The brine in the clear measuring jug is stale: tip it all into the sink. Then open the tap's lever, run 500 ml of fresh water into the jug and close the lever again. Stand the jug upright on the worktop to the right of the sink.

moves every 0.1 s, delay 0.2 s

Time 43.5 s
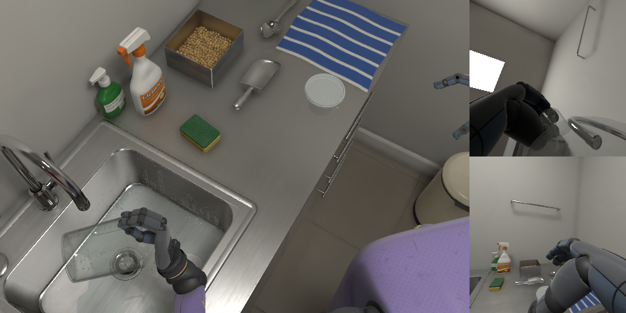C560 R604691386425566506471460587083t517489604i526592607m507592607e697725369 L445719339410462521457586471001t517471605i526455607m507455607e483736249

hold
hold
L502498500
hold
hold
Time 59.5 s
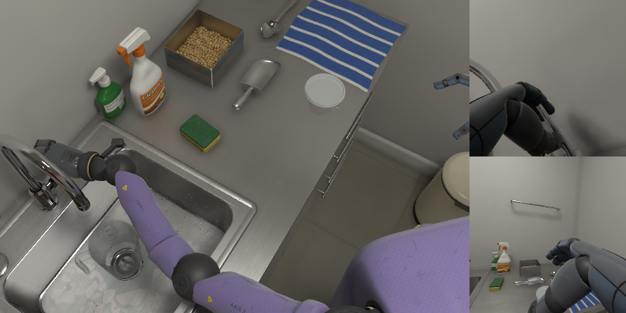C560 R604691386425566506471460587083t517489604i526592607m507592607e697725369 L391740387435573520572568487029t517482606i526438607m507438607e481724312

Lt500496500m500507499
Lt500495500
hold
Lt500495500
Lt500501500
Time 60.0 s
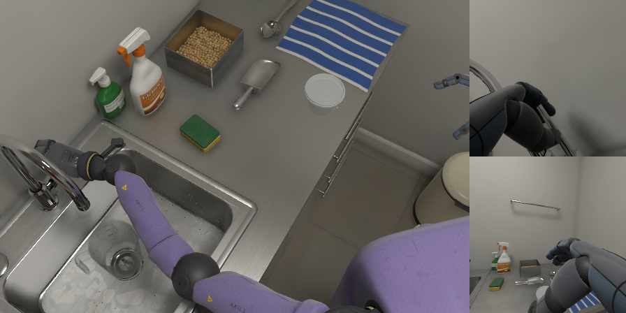C560 R604691386426566506471460587083t517489604i526592607m507592607e697725369 L391740387435573520572568487020t517477606i526441607m507441607e480724312

hold
Lt500496499i500503499m500502499
Lt501488497i500508497m500505498
Lt502481494i500512495m500507497
Lt502480493i500513495m500508497
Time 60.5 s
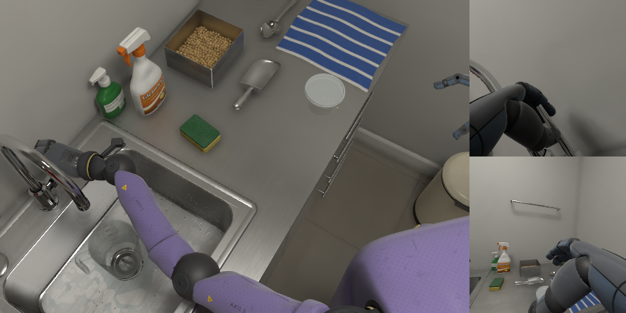C560 R604691386426566506471460587083t517489604i526592607m507592607e697725369 L391740387435573520573568487019t517476606i526442607m507442607e480724312

Lt502482494m500506498
L503497496502499504500i500509497m500504499
L505498494504500507500
L509499492507500511500
L512501490508500513500
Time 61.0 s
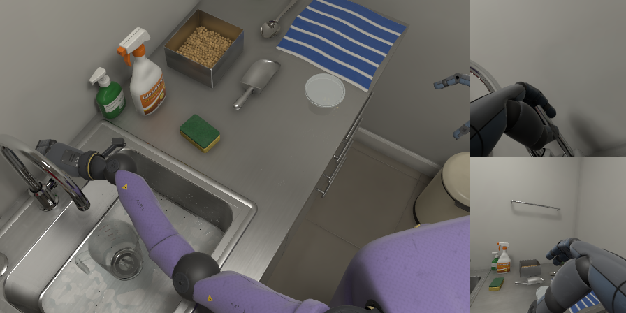C560 R604691386425566506471460587083t517489604i526592607m507592607e697725369 L392740387435573520572568487010t517471605i526446605m507446605e481725312

L513502489509500514500
L513503489509500514500
L513503490508500513500
L511503491507500511500t500488495i500509497m500504499
L509502493506500508500
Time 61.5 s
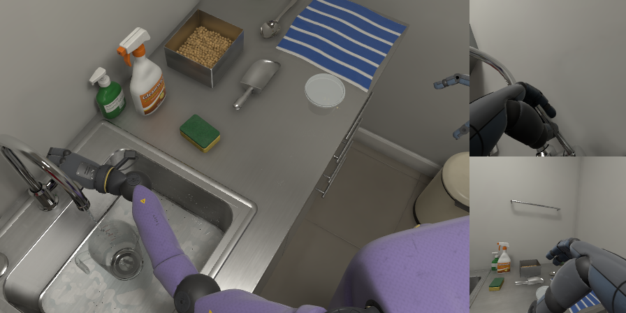C560 R604691386426566506471460587083t517489604i526592607m507592607e697725369 L397741384421555528556582497007t518468604i526446605m507446605e481733303

L507501495504500506500t499489496i500510496m500506498
L504500496502500504500
hold
hold
L502498497i500511496m500507497
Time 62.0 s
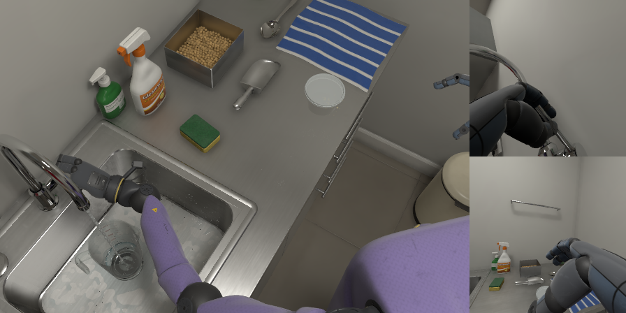C560 R604691386426566506471460587083t517489604i526592607m507592607e697725369 L400743382415542532546589503004t518466604i526446605m507446605e482736301

hold
hold
hold
hold
hold
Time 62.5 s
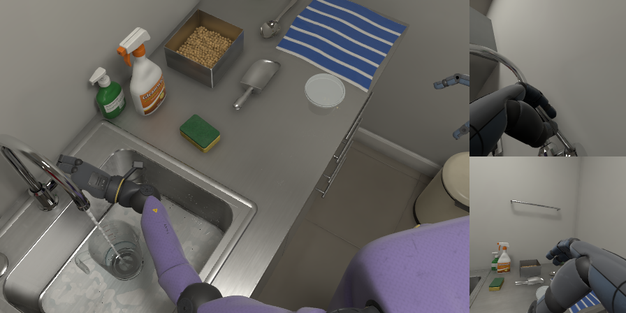C560 R604691386425566506471460587083t517489604i526592607m507592607e697725369 L400743382415542532545589503004t518466604i526447605m507447605e482737301

hold
Lt498489496m500507497
hold
hold
hold
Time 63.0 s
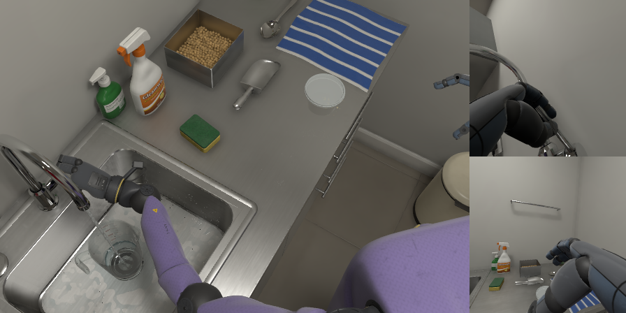C560 R604691386426566506471460587083t517489604i526592607m507592607e697725369 L400743382415542532545589503004t518466604i526447605m507447605e482737301

hold
hold
hold
Lt497490496i500510497m500508497
hold
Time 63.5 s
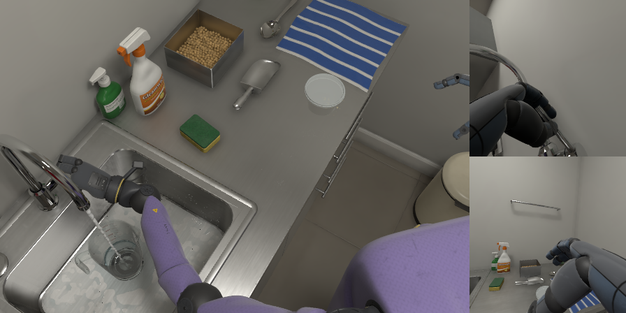C560 R604691386426566506471460587083t517489604i526592607m507592607e697725369 L400743382415542532545589503004t518467604i526447605m507447605e482737301

hold
hold
hold
hold
hold
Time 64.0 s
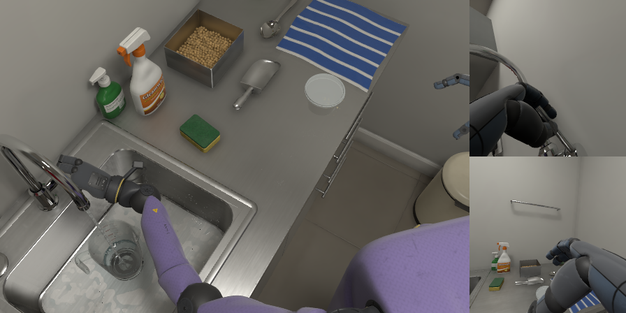C560 R604691386425566506471460587083t517489604i526592607m507592607e697725369 L400743382415542532545589503004t518467604i526448606m507448606e482737301

hold
hold
hold
hold
Lt496490496i500509496m500508495
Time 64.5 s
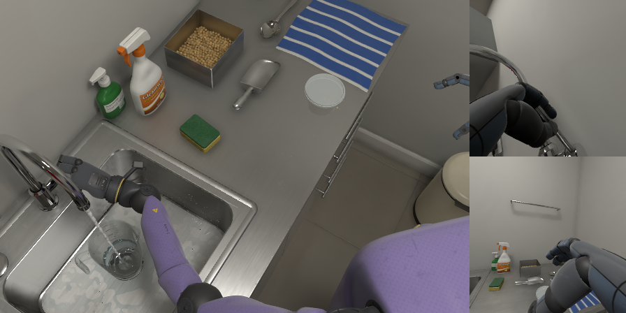C560 R604691386425566506471460587083t517489604i526592607m507592607e697725369 L400743382415542532545589503004t518467604i526448606m507448606e482737301

hold
hold
hold
hold
hold
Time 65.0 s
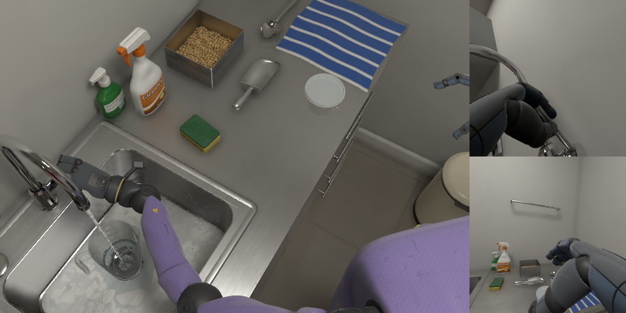C560 R604691386425566506471460587083t517489604i526592607m507592607e697725369 L400743382415542532545589503004t518467604i526448605m507448605e482737301

hold
hold
hold
hold
hold
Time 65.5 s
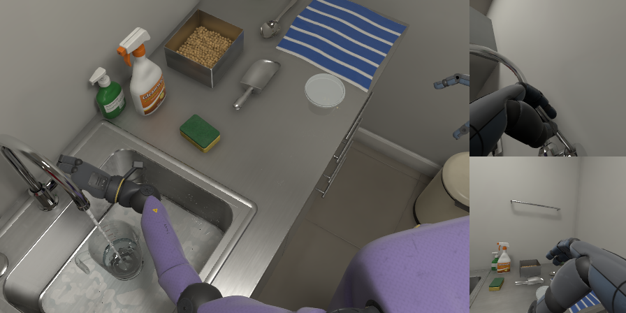C560 R604691386425566506471460587083t517489604i526592607m507592607e697725369 L400743382415542532545589503004t518467604i526448605m507448605e482737301

hold
hold
hold
hold
hold
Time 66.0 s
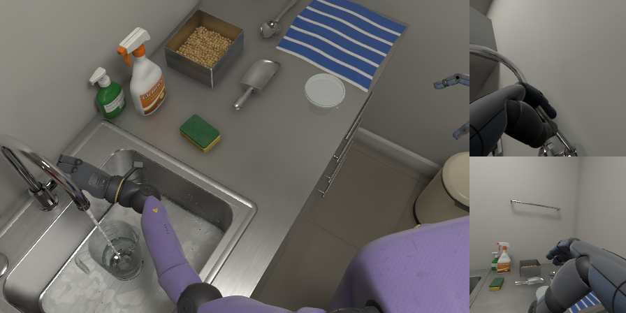C560 R604691386425566506471460587083t517489604i526592607m507592607e697725369 L400743382415542532545589503004t518467604i526448605m507448605e482737301

hold
hold
Li500508498m500509496
hold
hold
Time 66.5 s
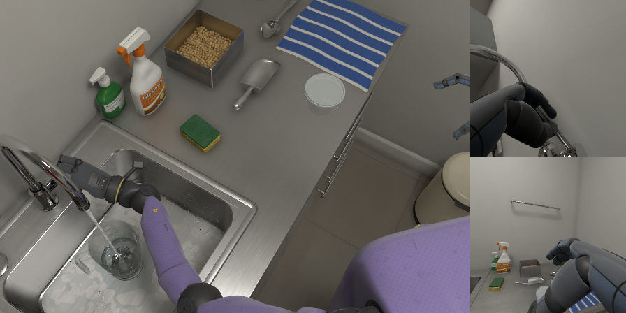C560 R604691386425566506471460587083t517489604i526592607m507592607e697725369 L400743382415542532545589503004t518467604i526448605m507448605e482737301

hold
hold
hold
hold
hold
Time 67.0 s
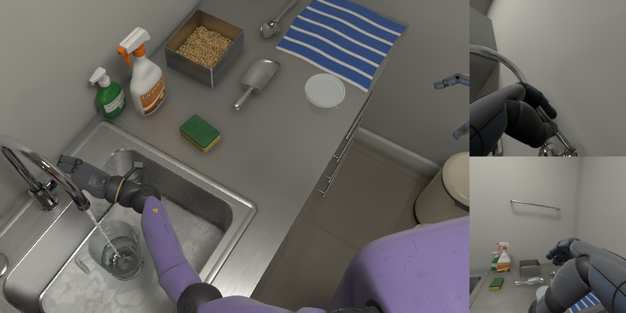C560 R604691386425566506471460587083t517489604i526592607m507592607e697725369 L400743382415542532545589504004t517467604i526448606m507448606e482737301

hold
hold
hold
hold
hold
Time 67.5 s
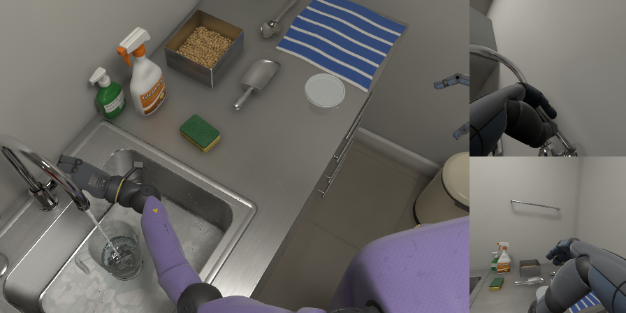C560 R604691386425566506471460587083t517489604i526592607m507592607e697725369 L400743382415542532545589504004t517467604i526448606m507448606e482737301

hold
hold
hold
hold
hold
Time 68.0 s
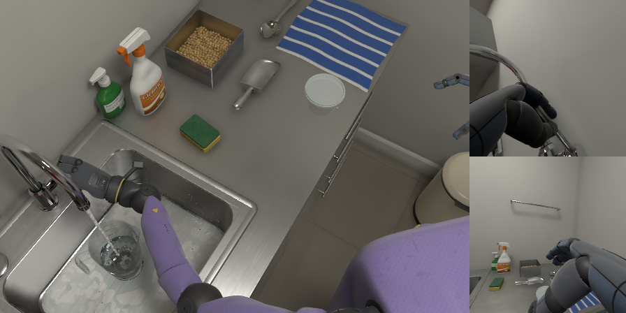C560 R604691386425566506471460587083t517489604i526592607m507592607e697725369 L400743382415542532545589504004t517467604i526448606m507448606e482737301

hold
hold
hold
hold
hold
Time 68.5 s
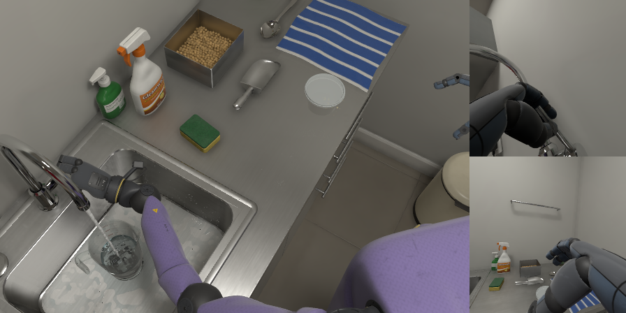C560 R604691386425566506471460587083t517489604i526592607m507592607e697725369 L400743382415542532545589504004t517467604i526448606m507448606e482737301

hold
hold
hold
hold
hold
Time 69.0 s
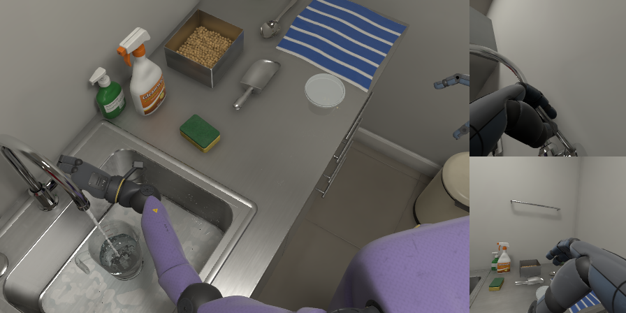C560 R604691386425566506471460587083t517489604i526592607m507592607e697725369 L400743382415542532545589504004t517467604i526448606m507448606e482737301

hold
hold
hold
L501498498500500500500
L497496500498499496500
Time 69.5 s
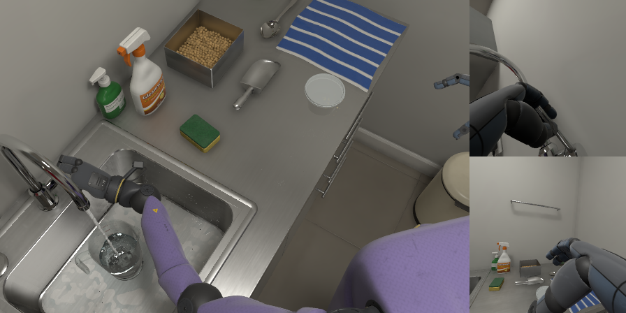C560 R604691386425566506471460587083t517489604i526592607m507592607e697725369 L400743382415542532545589504004t517467604i526448606m507448606e482737301

L493493502495499492500
L488490505492499489500i500506498
L483490508491500487500
L482491509491500486500i500504499m500506496
L483493509491500486500
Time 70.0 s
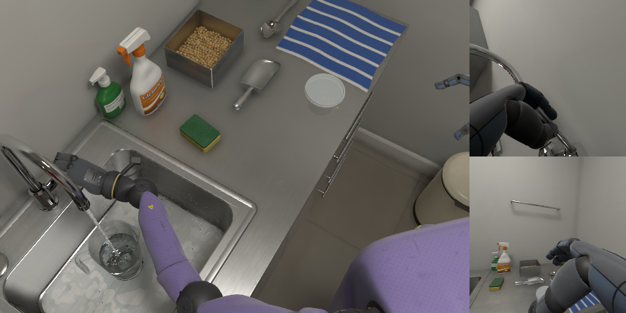C560 R605691386425566506471460587083t517489604i526592607m507592607e697725369 L398742383420553529555584498004t517469604i526450605m507450605e482735302

R499499499 L484495508492500488500
L486497506493500491500
L489498504495500494500
L492499502497500497500
L494500501
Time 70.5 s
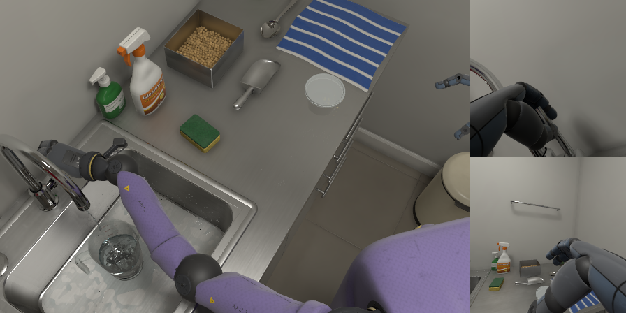C560 R605691386425566506471460587083t517489604i526592607m507592607e697725369 L392740387436575519574566487005t516470604i526449605m507449605e481724313

Lt502483494i500508496m500502499
hold
hold
L499501498503501506500
L504501495506501510500
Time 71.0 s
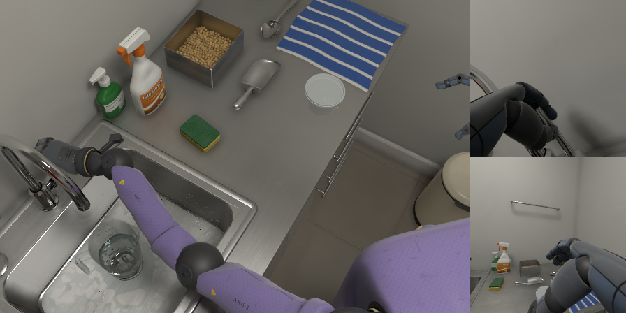C560 R605691386425566506471460587083t517489604i526592607m507592607e697725369 L391739387439578517576563485005t517471604i526450605m507450605e482721316

L507502492508500512500e496519478
L510502490508500513500t502485496m500505498
L511502490508500513500
L510503491508500512500
L508502493507500511500i500511495m500506498
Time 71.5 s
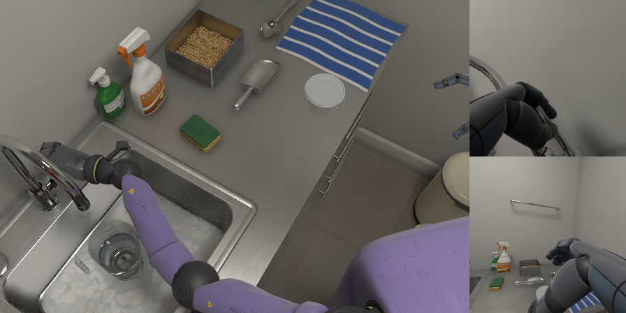C560 R604691386425566506471460587083t517489604i526592607m507592607e697725369 L394740386430567523567573491005t517468604i526447606m507447606e480728308

L506502494505500508500
hold
L500499498500500501500
L496497500498500498500
L493495502497500495500
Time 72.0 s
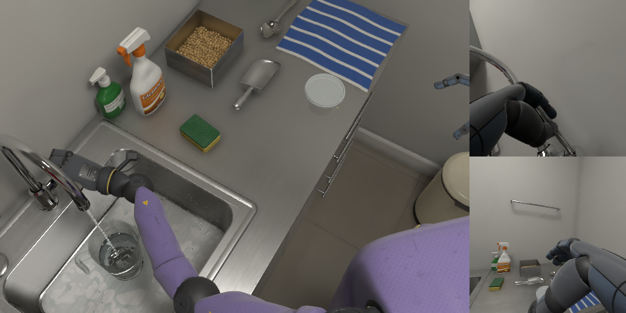C560 R604691386425566506471460587083t517489604i526592607m507592607e697725369 L397741383421555528557582497004t518467604i526448606m507447606e481733303

L489494505495500492500
L487494506494499491500
L487495506494500491500
L488497505495500492500
L489498504496500494500
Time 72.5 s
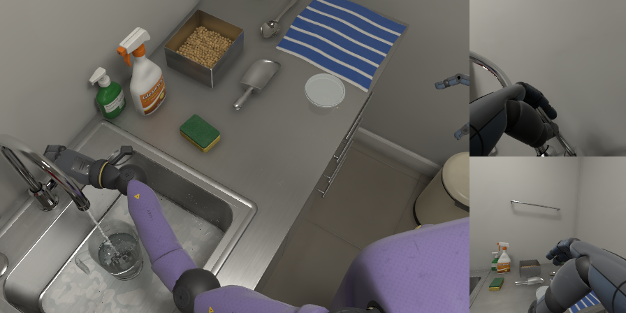C560 R605691386425566506471460587083t517489604i526592607m507592607e697725369 L395740385429566523566575491004t518469605i526449606m507449606e480729307

R499499499 L490499503497500496500
L492499502498500498500
L494500501t500484494m500503498
L495500500
hold
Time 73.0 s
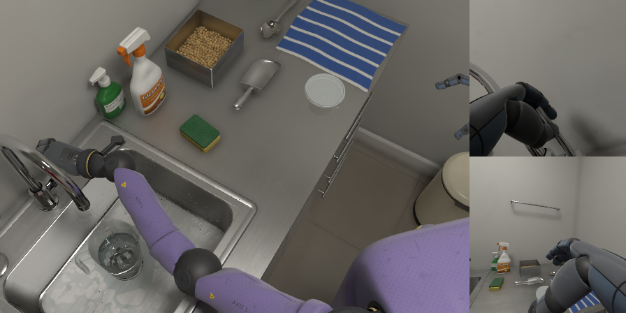C560 R605691386425566506471460587083t517489604i526592607m507592607e697725369 L392739387438576518575565486005t518470605i526449606m507449606e481722314

hold
Lt501491497i500504498m500501499
Lt500499500i500499500m500499500
Lt500502500i500498500m500498500
Lt500504500i500496500m500496500
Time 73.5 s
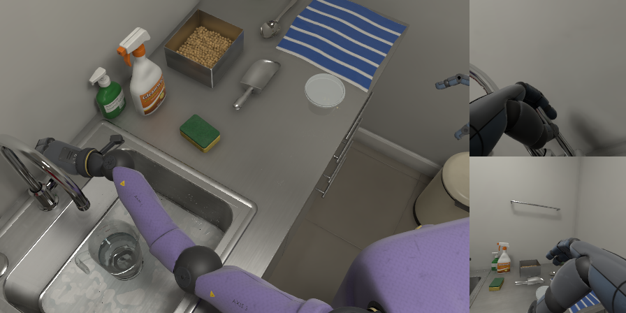C560 R605691386425566506471460587083t517489604i526592607m507592607e697725369 L391739387438577517575564486006t517470605i526449605m507449605e481722315

L497500498500500501500t500510500i500490500m500489500
Lt499514500i500487501m500485501
L500498497t498514500m500489501
L501498498t498512500
Lt499503500
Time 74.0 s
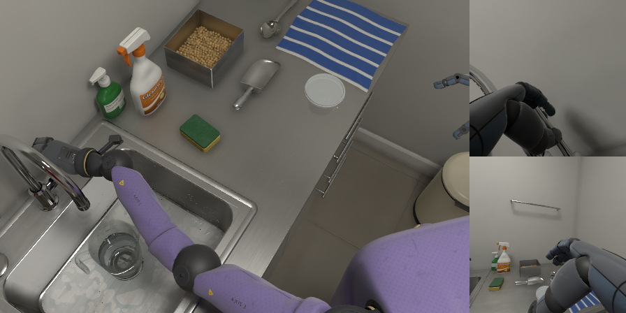C560 R604691386425566506471460587083t517489604i526592607m507592607e697725369 L390740388437576518575565486026t518481605i526439606m507439606e481721315

Lt500498500
hold
hold
L502498498
L503498498
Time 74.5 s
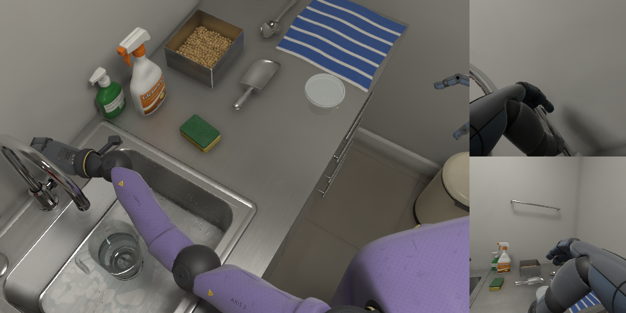C560 R604691386425566506471460587083t517489604i526592607m507592607e697725369 L390740387437576518574565486039t517488605i526434607m507434607e481721315

hold
L502497498501500501500
L502496498
L503494497501500502500
L504490497501500502500
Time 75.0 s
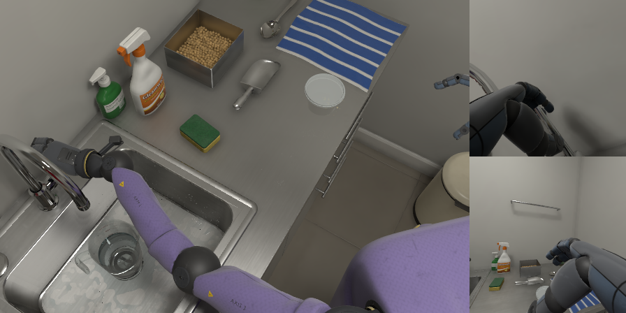C560 R604691386426566506471460587083t517489604i526592607m507592607e697725369 L390740387437575518574566486038t517487605i526434607m507434607e481722314

L503486498
L504481498501500501500
L507477497
L510477496500500499500
L514478495499500498500
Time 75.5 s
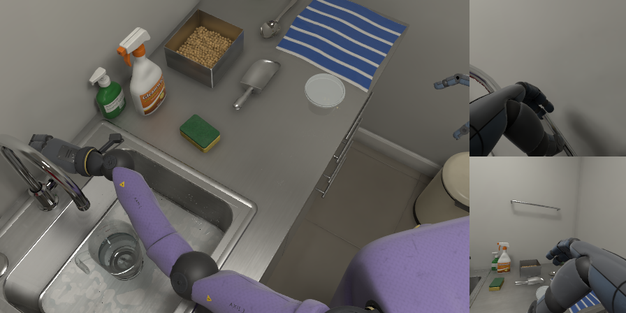C560 R604691386426566506471460587083t517489604i526592607m507592607e697725369 L391734387435573519572568487038t517487605i526434607m507434607e480723312

L517484493500499498500
L518493488503498498500
L518507483507498497500
L516520477512496496500e499520471
L515531471515495496500e501523466
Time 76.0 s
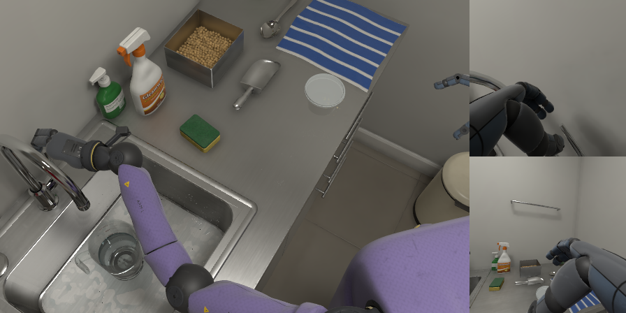C560 R604691386425566506471460587083t517489604i526592607m507592607e697725369 L399726384437575520574566489038t517487605i526434607m507434607e478725305

L514537468517495495500e504525464
L511538464517496493500
L507536460517498491500
L504531456516501488500
L501528452515503485500
